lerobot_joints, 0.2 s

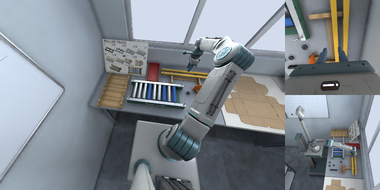R joints 30 54 30 69 -26 64 -88, 681 -155 138, 0 0 -100, 100 -2 0, 36. Torso joints 555. Base. Camera -8 159 731, 52 7 -85, 14 -99 0
{"j1.pos": 29.8, "j2.pos": 53.6, "j3.pos": 29.8, "j4.pos": 68.8, "j5.pos": -26.3, "j6.pos": 64.3, "j7.pos": -87.8, "grip.pos": 33, "t1.pos": 554.6, "forward.pos": 0.0, "left.pos": 0.0, "turn_left.pos": 0.0}

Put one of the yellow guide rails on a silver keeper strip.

{"j1.pos": 29.0, "j2.pos": 56.7, "j3.pos": 29.3, "j4.pos": 63.3, "j5.pos": -26.8, "j6.pos": 66.0, "j7.pos": -89.4, "grip.pos": 33, "t1.pos": 554.6, "forward.pos": 0.0, "left.pos": 0.0, "turn_left.pos": 0.0}
